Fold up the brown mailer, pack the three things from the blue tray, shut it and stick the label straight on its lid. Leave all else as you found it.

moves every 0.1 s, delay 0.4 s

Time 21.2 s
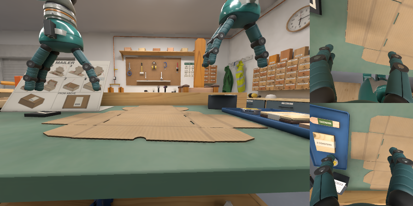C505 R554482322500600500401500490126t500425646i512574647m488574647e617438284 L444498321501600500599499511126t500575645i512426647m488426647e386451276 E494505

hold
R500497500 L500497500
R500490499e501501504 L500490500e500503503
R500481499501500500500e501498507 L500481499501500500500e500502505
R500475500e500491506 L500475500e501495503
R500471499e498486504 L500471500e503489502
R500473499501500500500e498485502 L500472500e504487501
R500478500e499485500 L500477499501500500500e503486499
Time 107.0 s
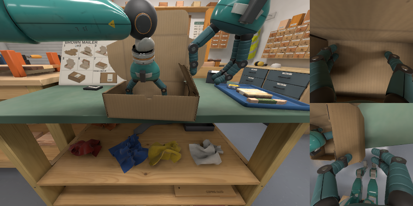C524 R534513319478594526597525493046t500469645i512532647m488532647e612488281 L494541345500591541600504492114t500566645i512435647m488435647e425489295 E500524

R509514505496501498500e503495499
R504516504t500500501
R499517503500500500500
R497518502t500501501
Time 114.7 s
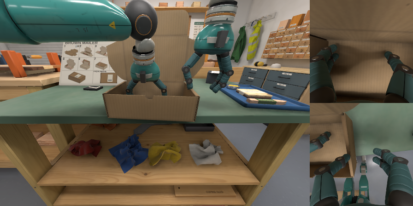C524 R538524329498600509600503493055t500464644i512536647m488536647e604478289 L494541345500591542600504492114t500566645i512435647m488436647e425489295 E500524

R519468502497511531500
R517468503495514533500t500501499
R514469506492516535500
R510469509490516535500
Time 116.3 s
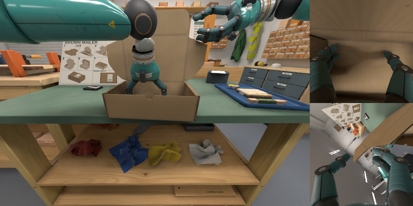C524 R536482354403520515505575434056t500463645i512536647m488536647e614492278 L494541345500591541600504492114t500566645i512435647m488435647e425489295 E500524

R502509490538492493500
R502512489537492493500
R502521490534493493500t500502500
R502531492530493492500t500503500i500503500
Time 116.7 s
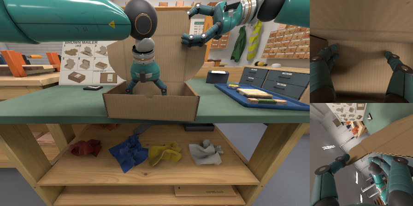C524 R527484353403521515511585449056t500463645i512536647m488536647e611496279 L494541345500591541600504492113t500566645i512435647m488435647e425489295 E500524

R502537498519495494500t500505500i500507500
R501535504506498497500t500502500i500503500
R501524505t500506499i500496499m500496499
Rt500512499i500491499m500492499
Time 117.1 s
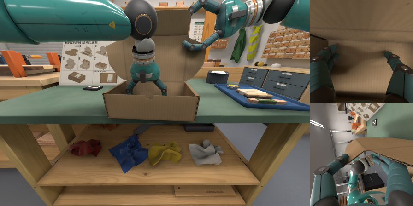C524 R527487347403521515523597507056t500460646i512530646m488536647e613502276 L494541345500591542600504492113t500566645i512435647m488436647e425489295 E500524

R500496502t500519497i500488498m500487498
R500480501i500491498m500490498
R501471504489503502500t500514498i500493499m500493499
R503473507475506505500t500496501i500515502m500511502
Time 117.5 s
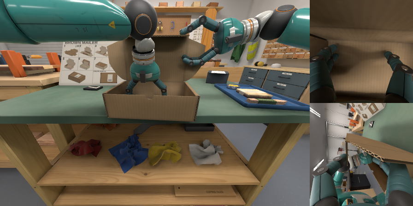C524 R527498346404523515526593524059t500456646i512530646m488535647e612508273 L494541345500591542600504492113t500566646i512435647m488435647e425489295 E500524

R519480506474506506500t500491502m500512502
R540489503484504504500
R550502499496501500500t500496500
R548512496506498496500
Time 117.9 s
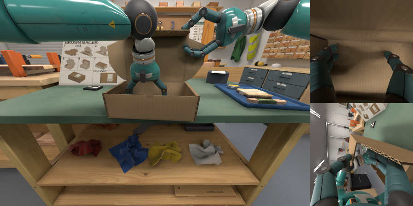C524 R527491346404524515526595518034t500470644i512519644m488524645e613504274 L494541345500591541600504492113t500566646i512435647m488435647e425489295 E500524

R541522496519494489500t500501500
R535528499530491483500
R527535503531490477500
R519541506526491473500 Lt500494502
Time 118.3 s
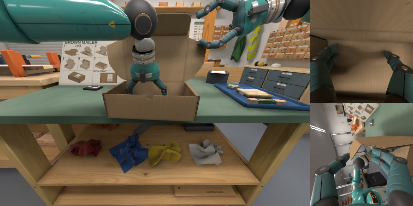C524 R541486347404523516522597493055t500462646i512534647m488535646e618499271 L494541345500591541600504492113t500566646i512435647m488435647e425489295 E500524

R510543512522492471500
R504542518521492472500 Lm500514503
R501530533526490481500 Lt500494501
R499515547530486492500
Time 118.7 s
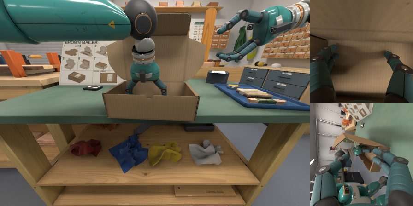C524 R555495345408535516538589526055t500463646i512535647m488535646e623498267 L494541345500591541600504492113t500566646i512435647m488435647e425489295 E500524

R488505544524488499500
R475502530513493501500
R472501507505498501500
R476501486
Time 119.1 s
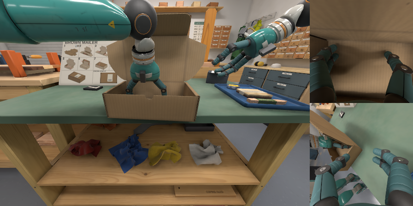C524 R560514354426562524561549562055t500463646i512535647m488535646e620497270 L494541345500591541600503492113t500566646i512435647m488435647e425489295 E500524

R483501471501502500500
R486499464502503500500
R478499467502503500500 Lt500495501
R469499476502503500500t500498500
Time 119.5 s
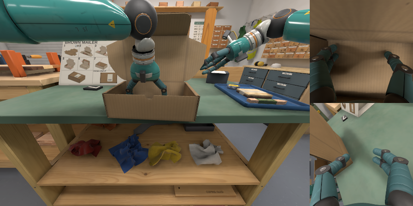C524 R552514365422557528552532579055t500463646i512535647m488535646e611499278 L494541345500591541600504492113t500566646i512435647m488435647e425489295 E500524

R462500490502504500500 Lm500515503
R460501504502504500500t500495500
R464501518502504500500t500493501
R473501529501505500500t500494501
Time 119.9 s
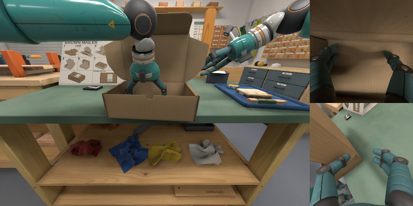C524 R544514352424556533555530578054t500465646i512535647m488535646e619503268 L494541345500591542600504492113t500565646i512435647m488435647e424489295 E500524

R487502528493509499500t500496500
R498503520484514498500t500498500
R502503512486511499500
R501502506493505500500
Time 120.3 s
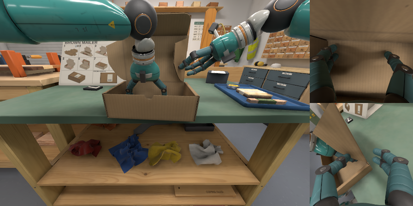C524 R529514351426555539559527576054t500464645i512535647m488535646e615505272 L494541345500591541600504492113t500565645i512435647m488435647e425489295 E500524

R500502503498502500500t500502500 Lt500495502
R500501503
Rt500503500
Rt500504501
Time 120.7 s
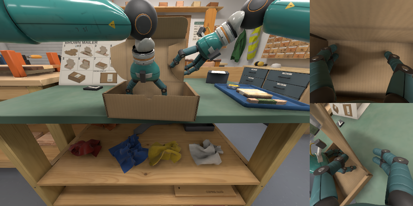C524 R527514359433562540570536562058t500460645i512535647m488535646e609501279 L494541345500591541600504492113t500566645i512435647m488435647e425489295 E500524

Lt500496501
Rt500504500
R500502502500500500500t500504500
R502501495505498500500t500504500
